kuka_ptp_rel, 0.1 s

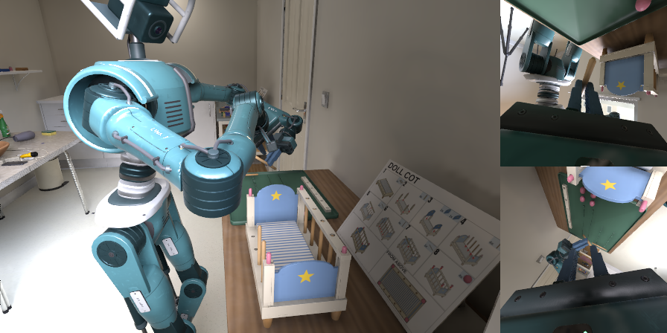R joints 72 40 -72 130 -109 58 142, 375 19 1109, 23 69 -68, -72 -35 -60, 25. L joints 77 55 -98 83 -40 86 -118, 386 216 990, -51 -66 -55, 74 -66 10, 8. Torso joints 480. Base. Camera 360 -794 1352, -4 94 -35, 100 4 0

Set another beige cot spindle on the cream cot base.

R: PTP_REL {A1 -0.05, A2 -0.39, A3 0.00, A4 -0.04, A5 -0.72, A6 -0.15, A7 0.68}
L: PTP_REL {A1 -0.24, A2 -1.80, A3 0.63, A4 -0.65, A5 3.08, A6 -1.29, A7 2.48}
L: GRIP(0.5)
